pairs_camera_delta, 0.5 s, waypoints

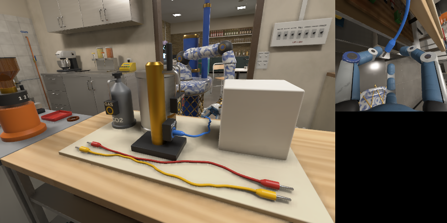R 234 56 990, -73 61 -31, -67 -53 52, 40, tips 0 -28 146, 24 14 146, -24 14 146. Base. Camera 1114, -4 -94 -34

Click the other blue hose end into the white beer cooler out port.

position x=-37 y=+28 z=-16 rotation rx=+0.3 ry=-0.5 rz=+0.3 grip=-4 thumb thumb_x=+0 thumb_y=+2 thumb_z=+0 index index_x=-1 index_y=-1 index_z=+0 middle middle_x=+2 middle_y=-1 middle_z=+0 | base forward=+0 left=+0 turn_left=+0.0
